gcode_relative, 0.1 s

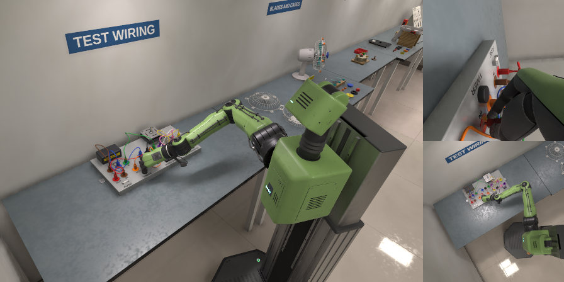R 472 -509 46, 36 -64 -68, 90 43 8, 0, tips 6 39 123, 17 57 126, 7 46 63, -11 44 55. Base. Camera 547 499 957, -29 -74 -61, -95 31 9

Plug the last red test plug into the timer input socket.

G91 G1 X-0.4 Y0.6 Z0.0 A0.0 B0.0 C0.0 S0.3
